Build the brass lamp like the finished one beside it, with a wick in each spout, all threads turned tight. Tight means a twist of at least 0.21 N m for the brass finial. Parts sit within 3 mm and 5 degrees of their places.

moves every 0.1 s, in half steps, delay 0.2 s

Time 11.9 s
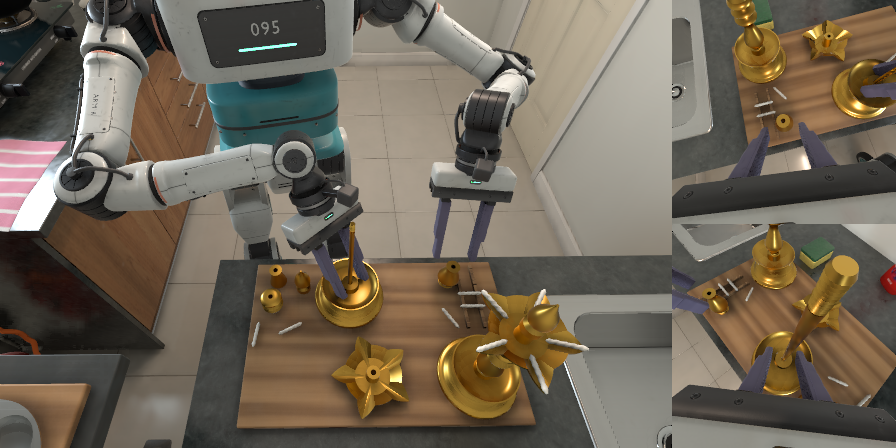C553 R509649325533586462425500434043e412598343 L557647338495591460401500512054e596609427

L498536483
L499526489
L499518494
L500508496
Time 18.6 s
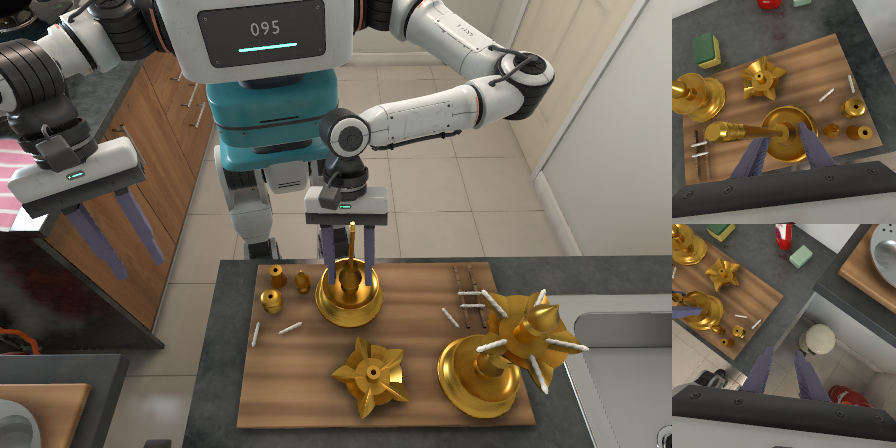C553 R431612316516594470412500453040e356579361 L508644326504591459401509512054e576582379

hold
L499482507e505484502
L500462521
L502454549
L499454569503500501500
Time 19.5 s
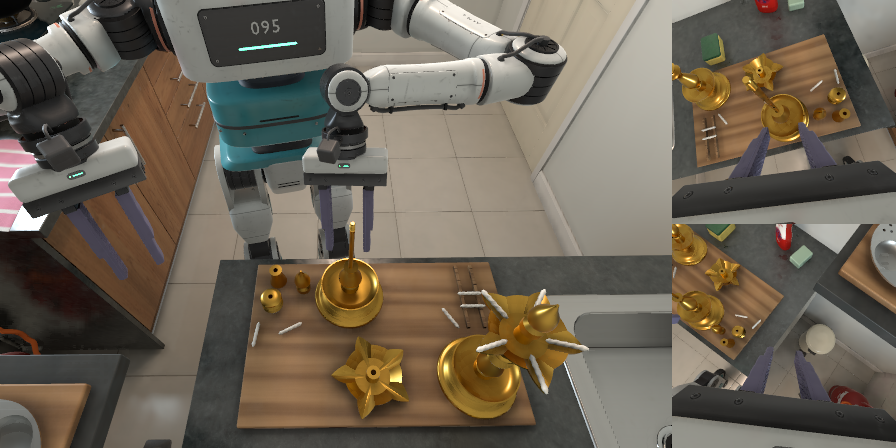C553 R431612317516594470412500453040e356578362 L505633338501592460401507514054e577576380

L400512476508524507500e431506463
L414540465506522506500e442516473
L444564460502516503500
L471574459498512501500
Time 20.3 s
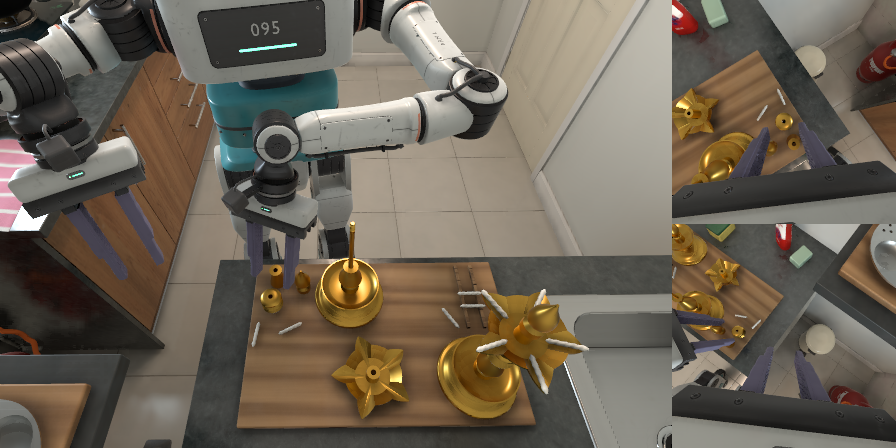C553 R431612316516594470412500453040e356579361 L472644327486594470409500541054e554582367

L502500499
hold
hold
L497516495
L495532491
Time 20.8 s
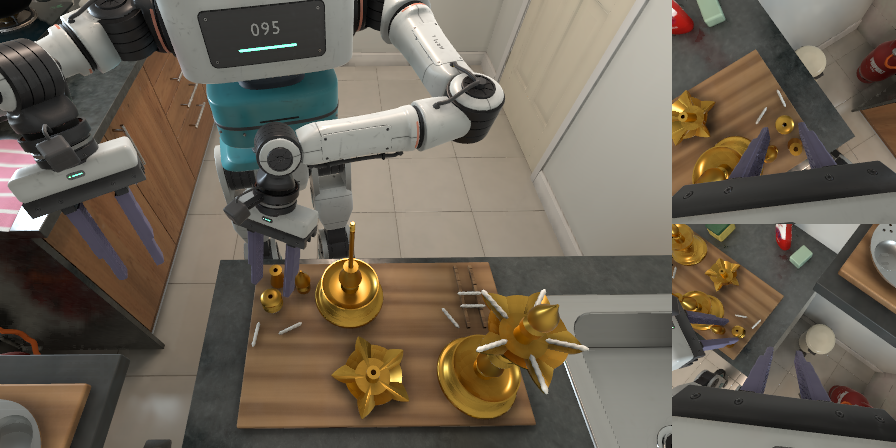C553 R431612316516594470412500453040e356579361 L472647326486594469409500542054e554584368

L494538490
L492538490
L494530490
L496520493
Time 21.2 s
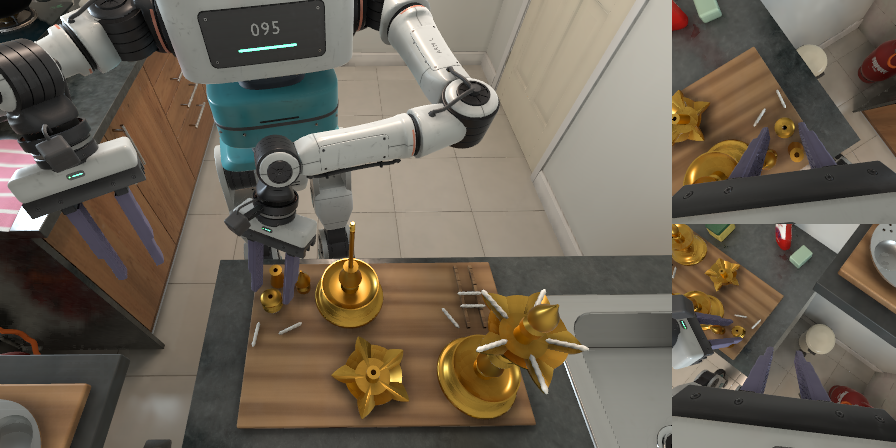C553 R431612316516594470412500453040e356579361 L472653324486594469409500542054e552587368

L498510497
hold
L500500500
L500500500500502500460
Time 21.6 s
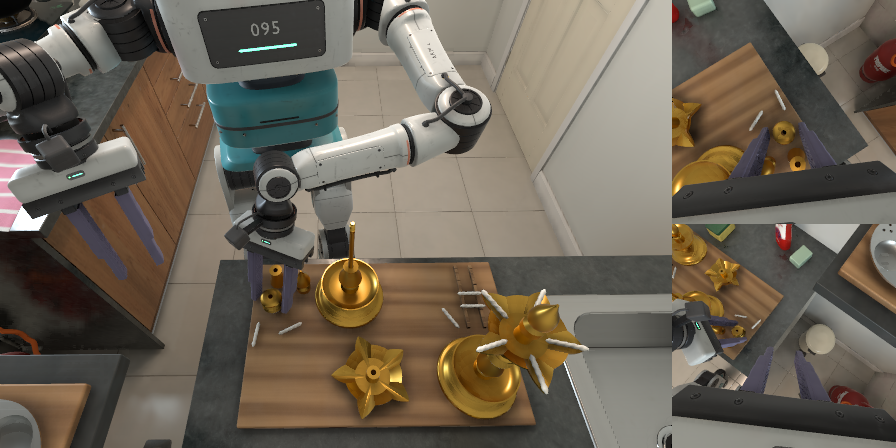C553 R431612316516594470412500453040e356579361 L471658322486594469409500542054e551589368

L500500500500500500460
L502500499500500500460
hold
L500500500500500500460
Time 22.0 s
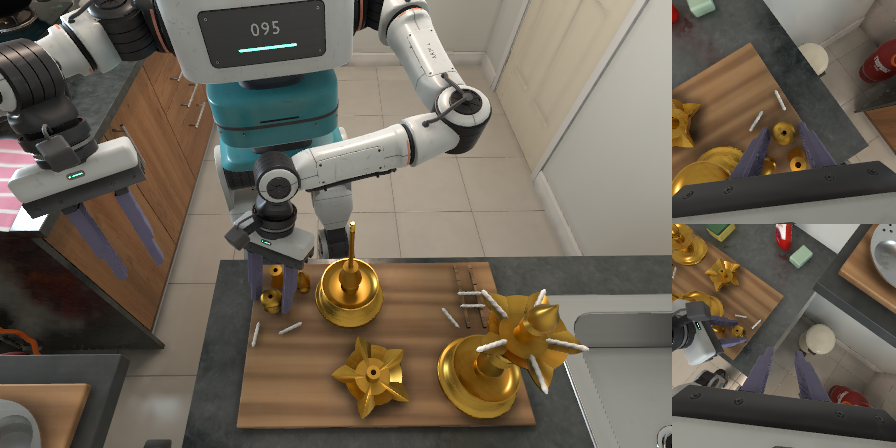C553 R431612316516594470412500453040e356579361 L471658322486594469409500542053e551589368

L500500500500500500490
L500500500500500500490
L500500500500500500490
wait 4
L500482500
L502460499
L504434495
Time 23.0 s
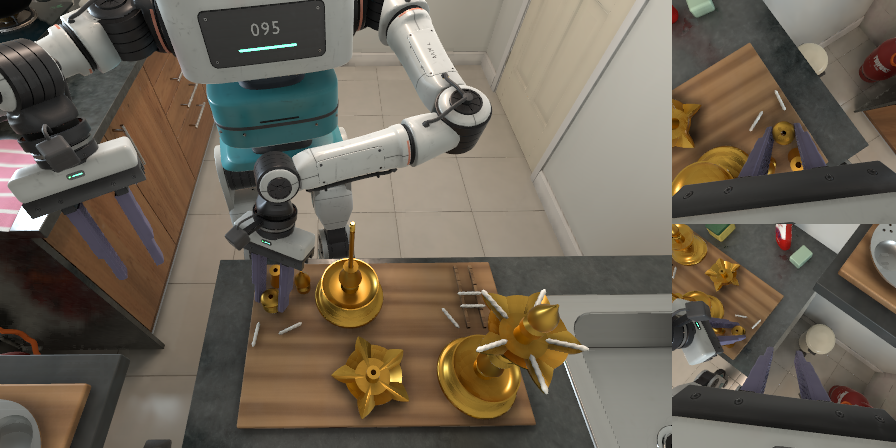C553 R431612316516594470412500453040e356579361 L471658322486594469409500542038e551589368

L511418491
L522408490
L530406492
L537410500
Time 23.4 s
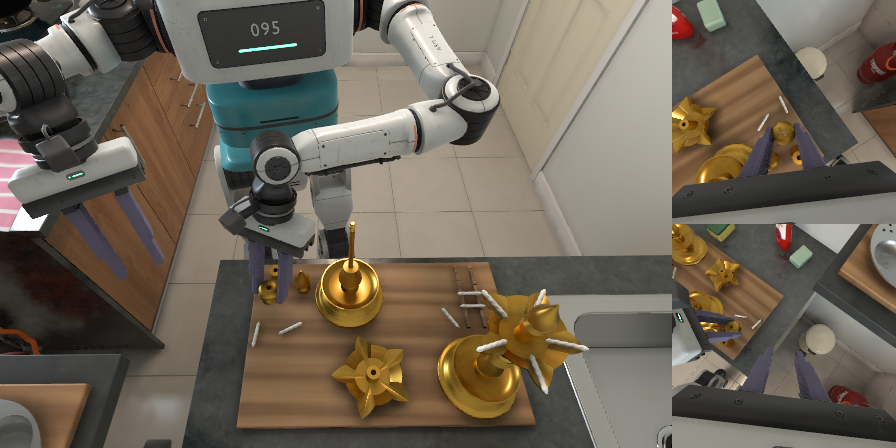C553 R431612316516594470412500453040e356579361 L472645321486594469409500542038e552583367

L545412507
L549414510
L551416506
L553418500
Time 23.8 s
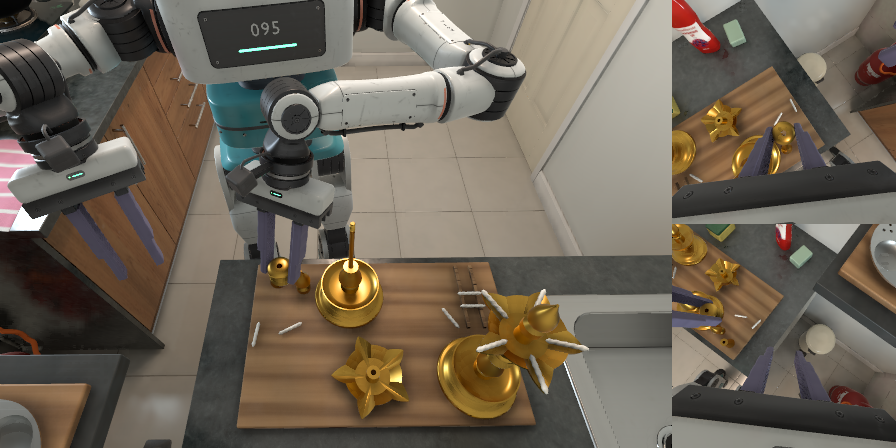C553 R431612316516594470412500453040e356579361 L480625321486594469409500542038e559573369

L554418498
L553424493
L548434492
L535452492
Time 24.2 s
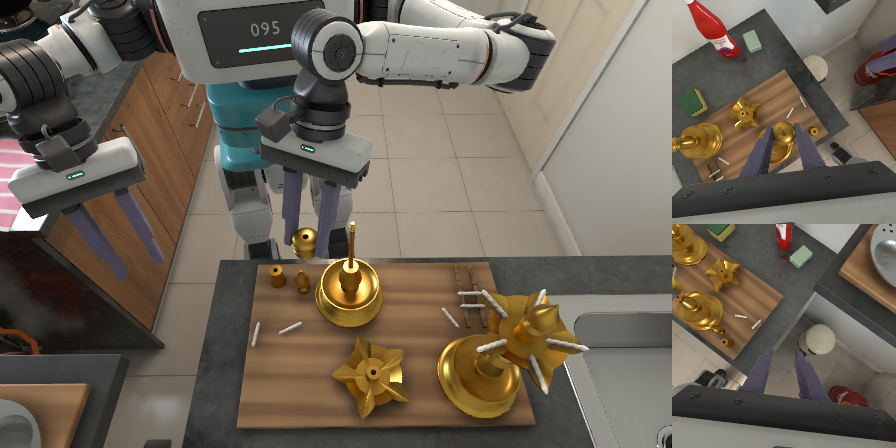C553 R431612316516594470412500453040e356579361 L492606322486594469409500542038e567565373

L522470495
L511486496
hold
hold
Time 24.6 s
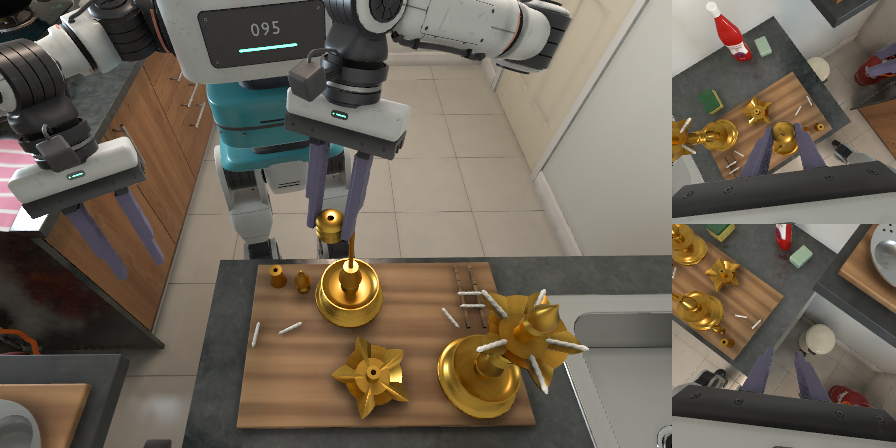C553 R431612316516594470412500453040e356579361 L500595320486594469409500542038e570560376

hold
hold
L511500512
L524502523
L530504529
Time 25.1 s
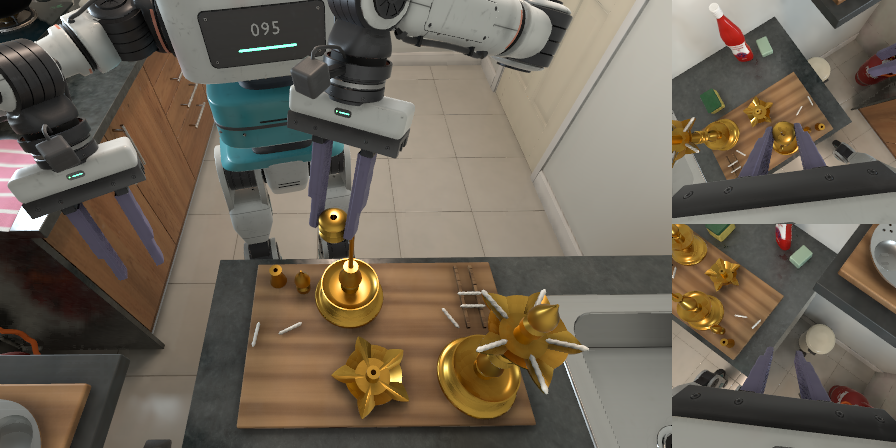C553 R431612316516594470412500453040e356579361 L501595320486594469409500542038e570560376

L530508529
L519512517
L506514506
L500516500
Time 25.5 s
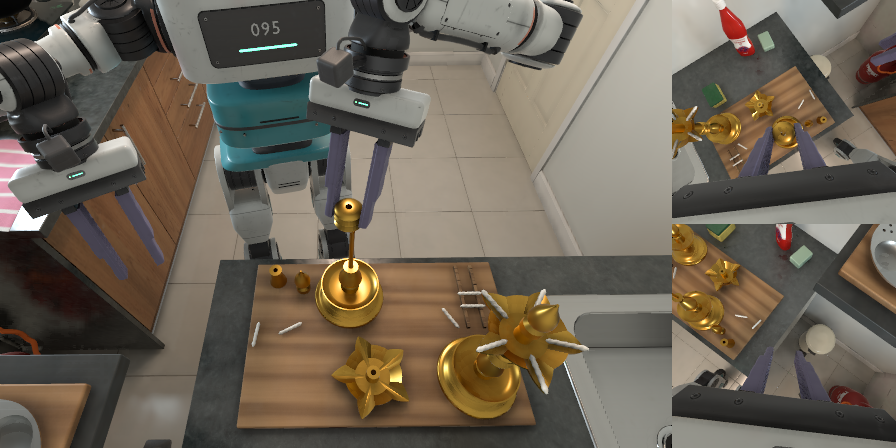C553 R431612316516594470412500453040e356579361 L507596326486594469409500542038e577562381

L500514500
hold
L500500500
hold
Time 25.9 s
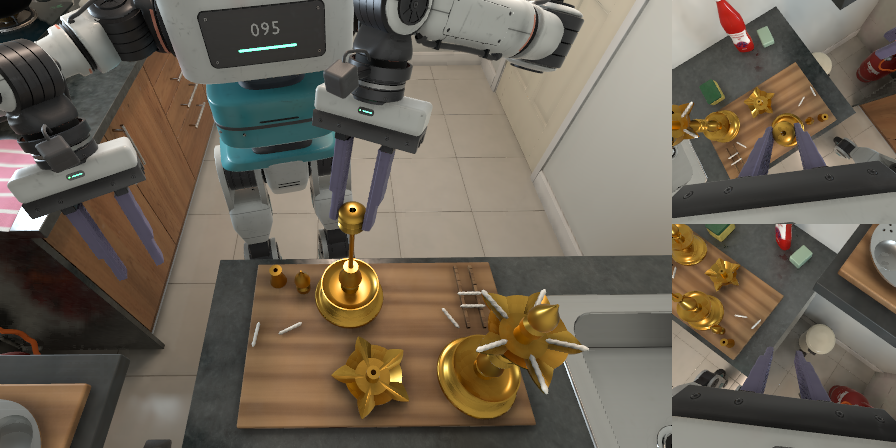C553 R431612316516594470412500453040e356579361 L507600326486594469409500542038e578564381

hold
L500516500
L500536500
L500556500
L500568500
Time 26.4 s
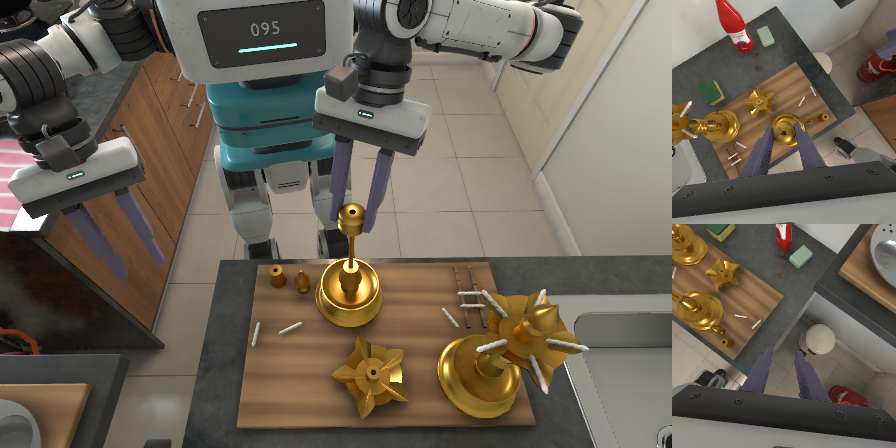C553 R431612316516594470412500453040e356579361 L507602326486594469409500542038e578564381

L500576500
L500574500e511530508
L499564503
L499550503
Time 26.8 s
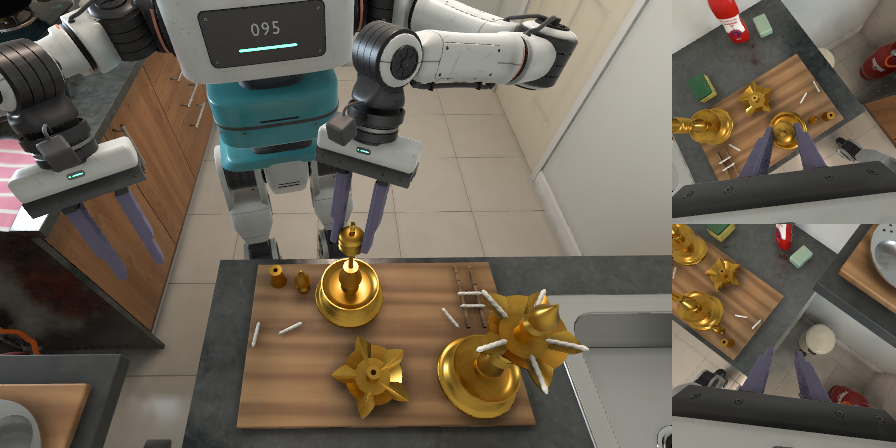C553 R431612316516594470412500453040e356579361 L507616326486594469409500542038e580572382

L500536500
L500522500500500500513
L500508500
hold
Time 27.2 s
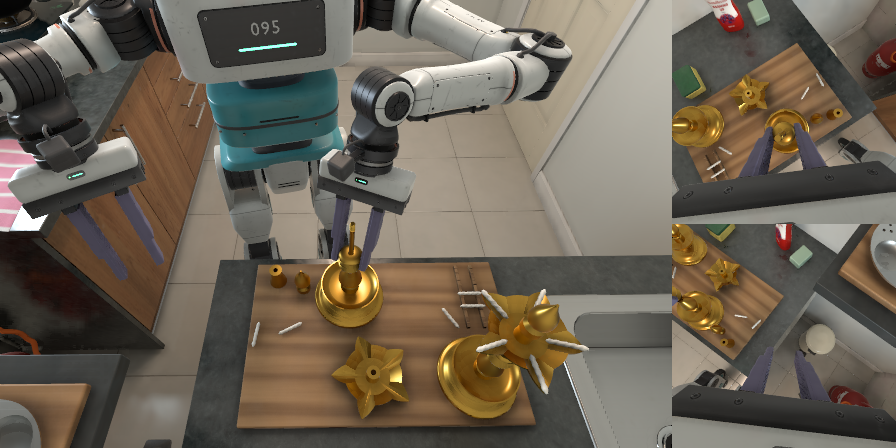C553 R431612316516594470412500453040e356579362 L507628326486594469409500542037e581577383

hold
hold
hold
hold
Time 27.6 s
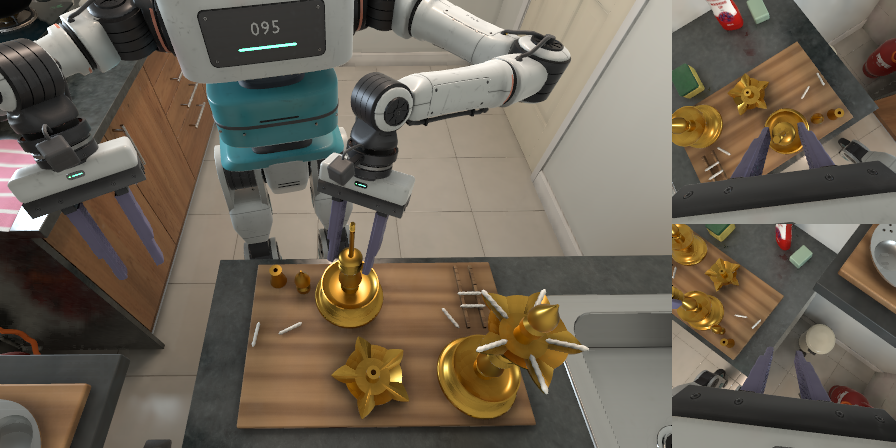C553 R431612316516594470412500453040e356579362 L507629326486594469409500542050e581578384

hold
R516512507500496500500 L504482507
R534526516500492500500 L510466515500498500500
R553540526501488502500 L530460529500494500500
R567550534503484501500 L550464545500492500500
R577558540503482501500 L573480549500488500500
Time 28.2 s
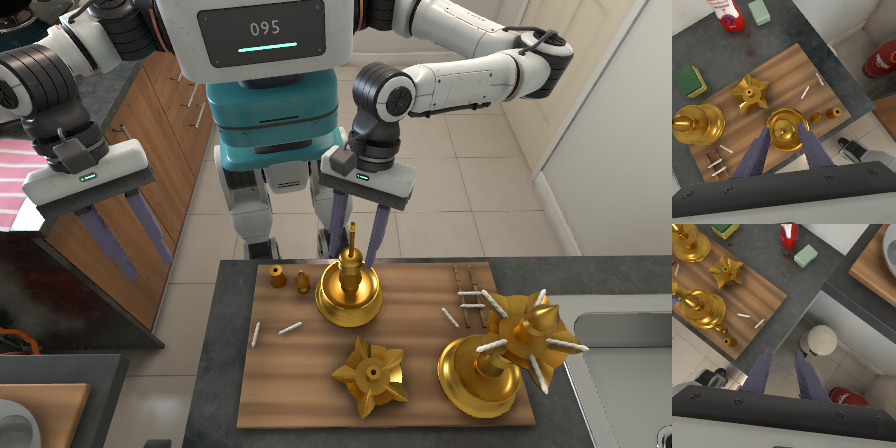C553 R435615318517594470413500451040e357580360 L508625328486594469409500542050e582576384

R580560541500480500500 L588498543501484502485
R580560541500480500500e552526471 L596512529503484501500
R579560539503482501500 L597520515502484499500
R573558537503482501500 L599524509500484500500
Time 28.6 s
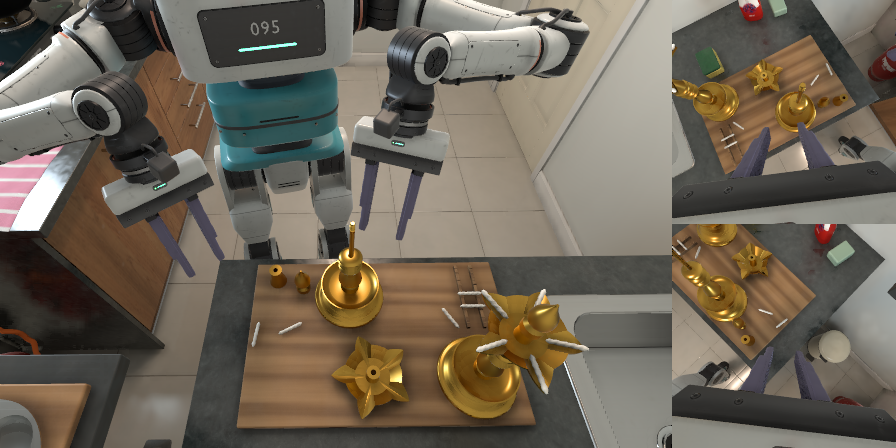C553 R451627326520594474420500439040e366586354 L523621337488594467406500533050e593575398

R567552534503484501500 L598526508500484500500
R550536525500488500500 L592524509499482498500
R532524517500492500500 L583522509499482498500
R514512508 L561516507500486500500
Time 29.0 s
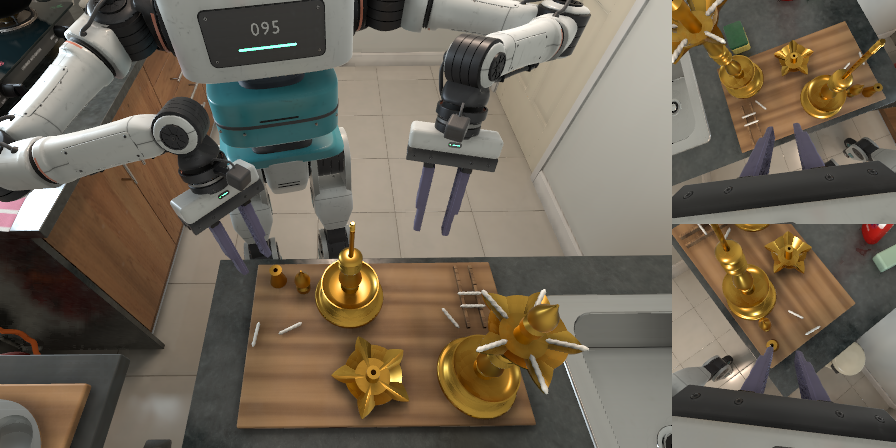C553 R467640334522595478429500429040e379592348 L545626340492594466402499521035e602577415

L540510506502490499500
L520504503502494499500
hold
R500500500
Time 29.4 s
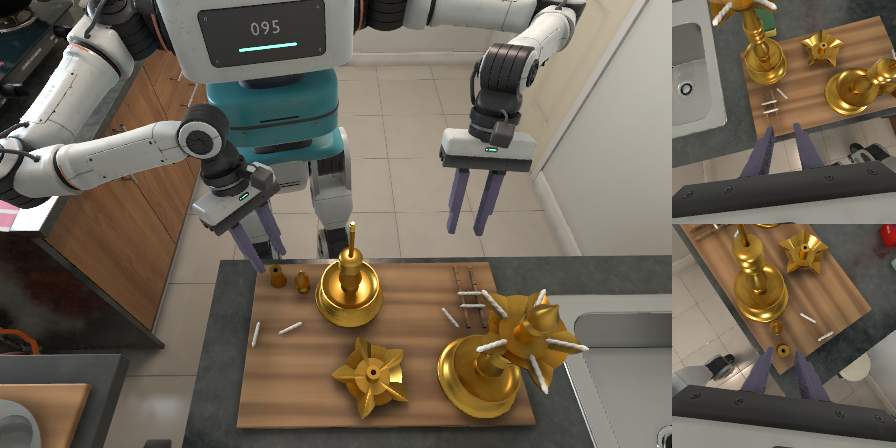C553 R472643337522595479432500427040e383595347 L559630342496594466401500511035e605577425

hold
hold
R505518497
R509536495
R511544491
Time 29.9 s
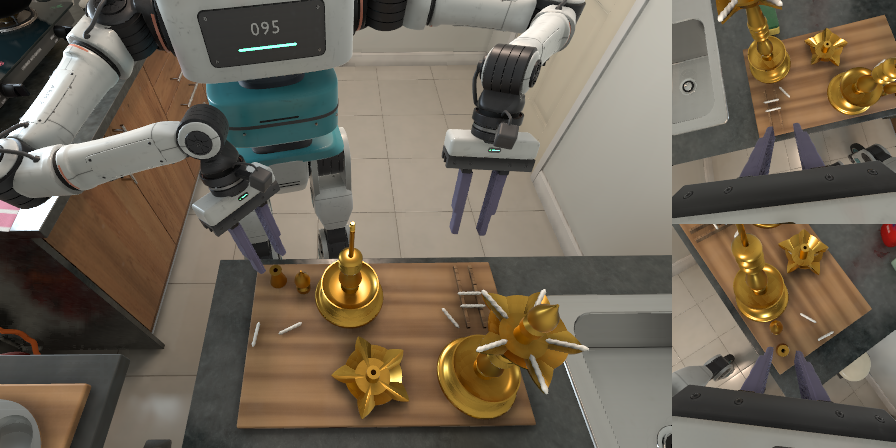C553 R472644336522595479432500427040e383595347 L560630342497594466400500510035e605577426

R510542490
R508534493
R506522494
R503512496
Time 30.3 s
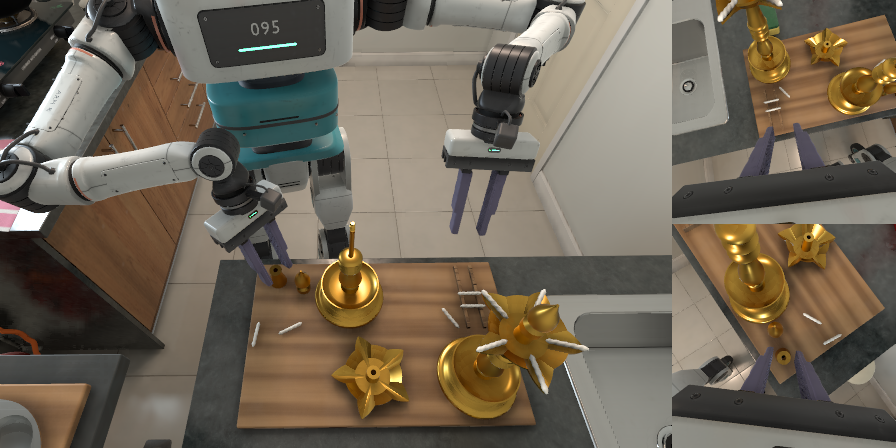C553 R474653335522595479432500427040e384599348 L560630342497594466400500510035e605577426

R500504500
hold
R500500500500500500460
hold
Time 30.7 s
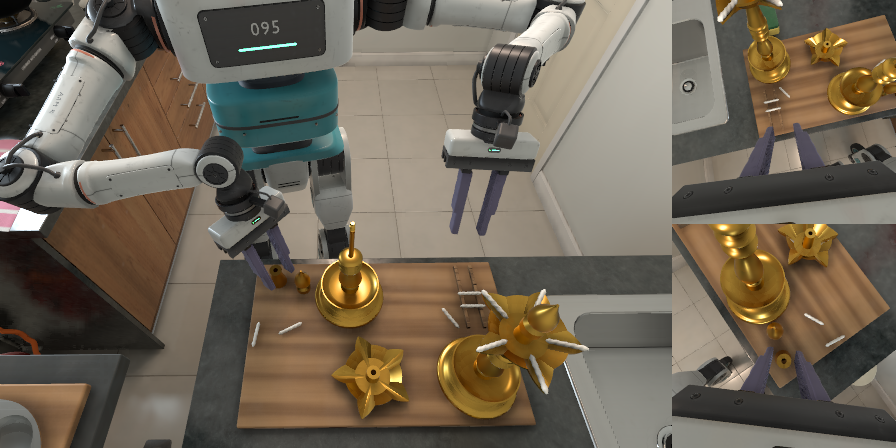C553 R474656334522595479432500427040e385600348 L560630342497594466400500510035e605577426

hold
hold
hold
hold
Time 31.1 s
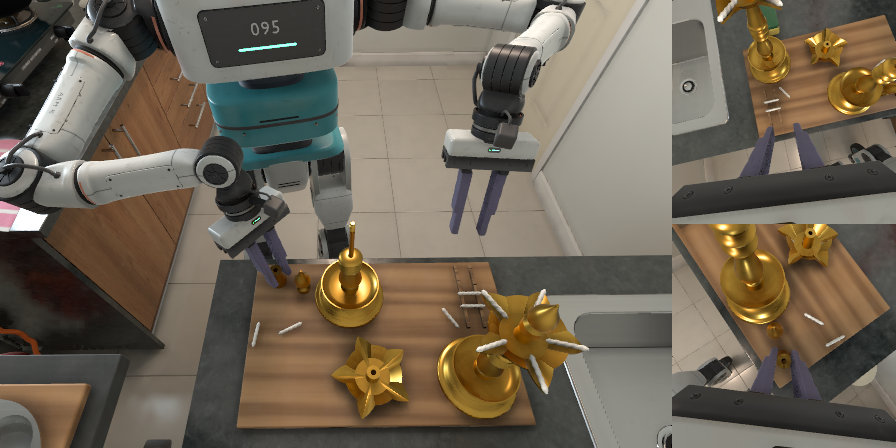C553 R474656334522595479432500427024e385600348 L560630342497594466400500510035e605577426

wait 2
R500480500
R501458502
R503436505
R505418509
R512406509
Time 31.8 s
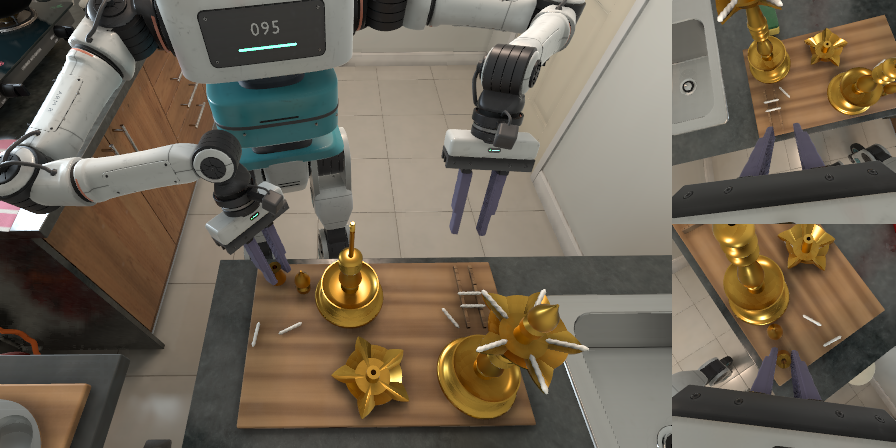C553 R474651334522595479432500427024e385598348 L560630342497594466400500510035e605577426

R521404509
R531408499
R542410488
R547412486e552428483
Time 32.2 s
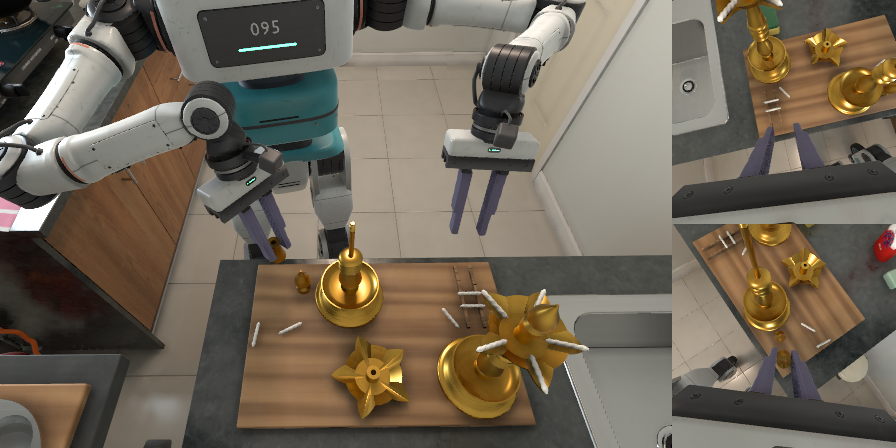C553 R477632336522595479432500427024e390589343 L560630342497594466400500510035e605577426

R551414485e548416487
R556418485e552426494
R558422486e557432500
R558430486e551432506
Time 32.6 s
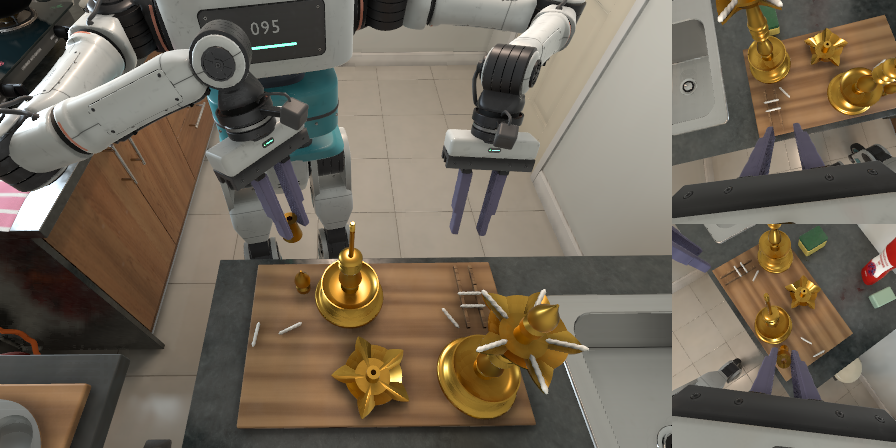C553 R487612333522595479432500427024e402574340 L560630342497594466400500510035e605577426

R554438486
R541456491
R527472494
R513486495
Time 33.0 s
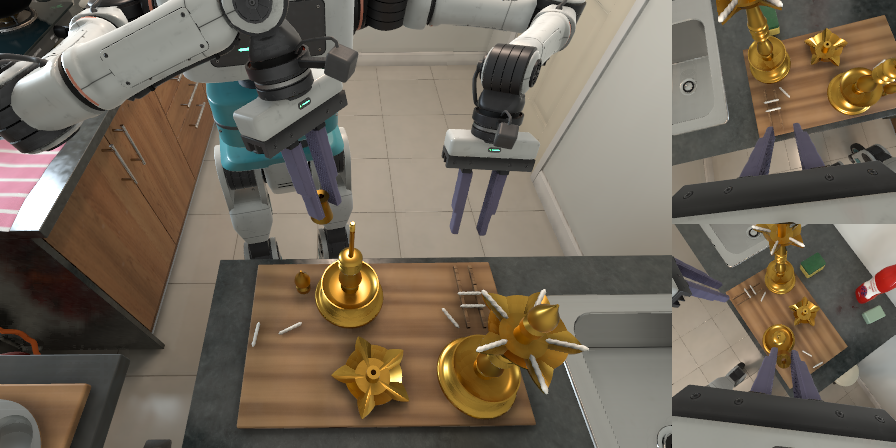C553 R500596330522595480432500427024e415560341 L560630342497594466400500510035e605577426

hold
hold
hold
hold
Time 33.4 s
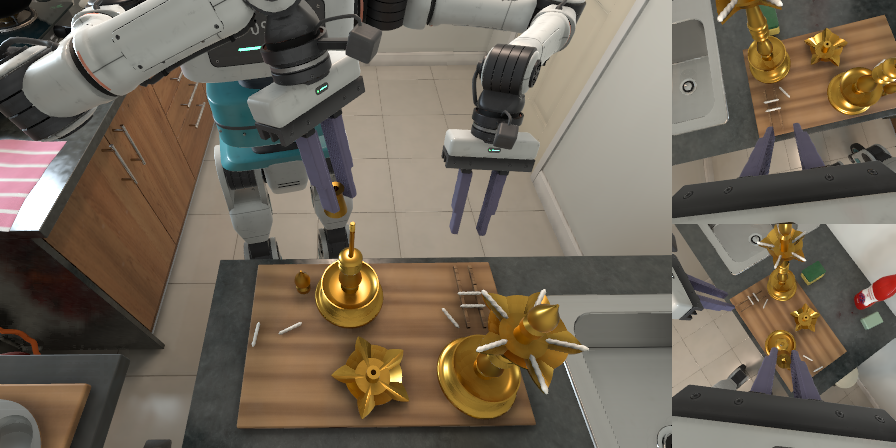C553 R503593329522595479432500427024e419557341 L560630342497594466400500510035e605577426

R511500491
R523502483
R529506482
R527510483
R515512490
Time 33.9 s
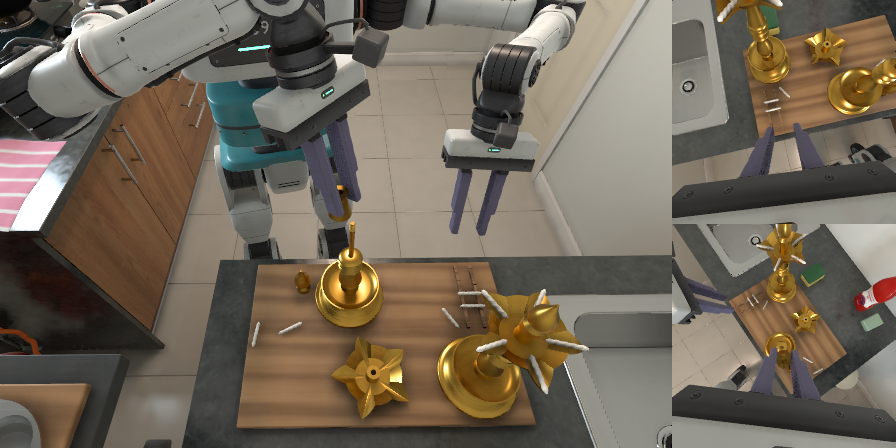C553 R506593328522595479432500427024e421557342 L560630342497594466400500510035e605577426

R504514495
R500514500
R498512501
hold
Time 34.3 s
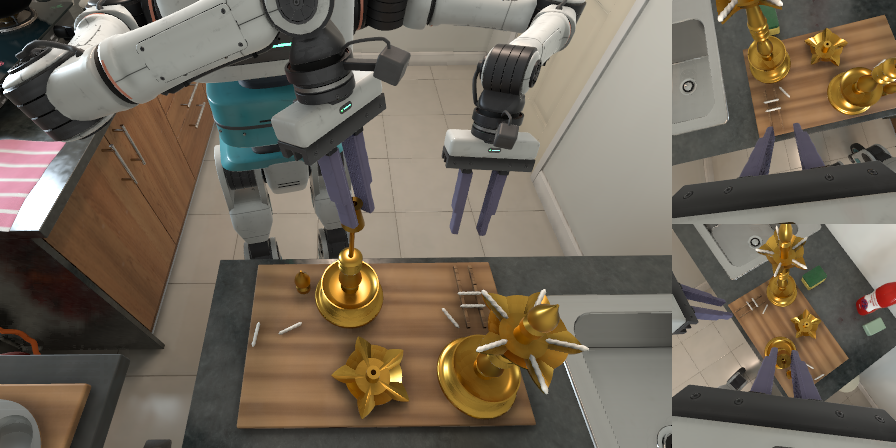C553 R510596325522595479432500427024e424558342 L560630342497594466400500510035e605577426

R500502500
hold
hold
R500516500
R500534500
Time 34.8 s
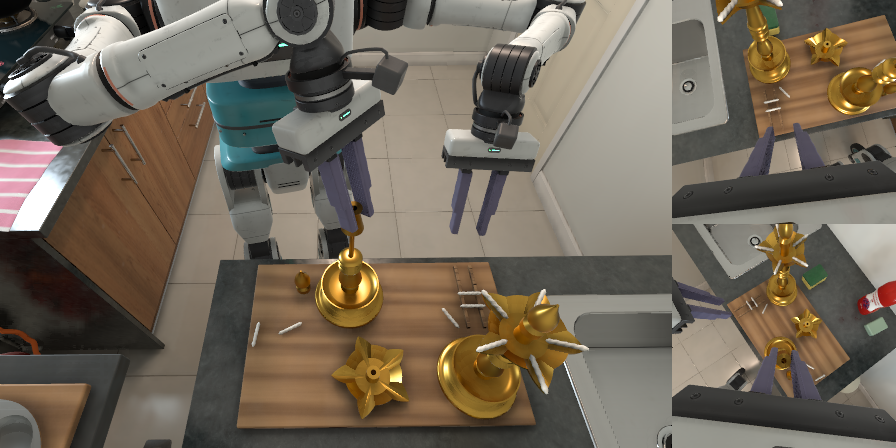C553 R510598325522595479432500427024e424559342 L560630342497594466400500510035e605577426

R500554500
R500566500
R500564500
R500550500
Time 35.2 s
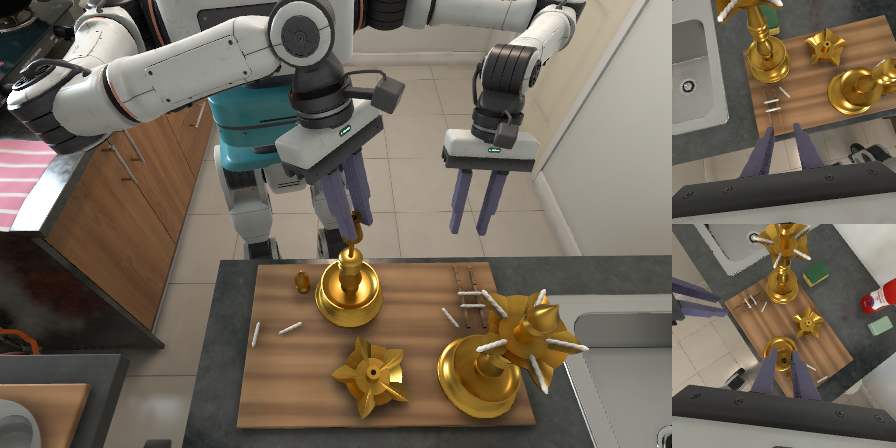C553 R510605325522595479432500427024e423563341 L560630342497594466400500510035e605577426

R500534500
R500520500500500500512
R500510500
hold
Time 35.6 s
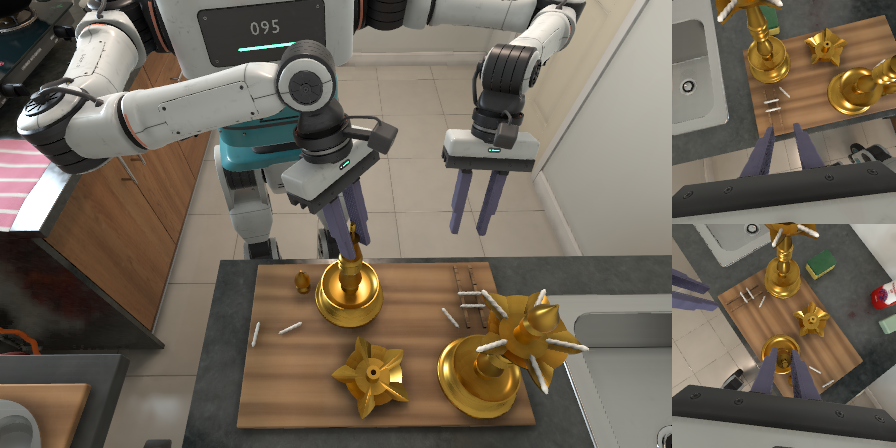C553 R510617325522595479432500427024e421570340 L560630342497594466400500510035e605577426

hold
hold
hold
hold
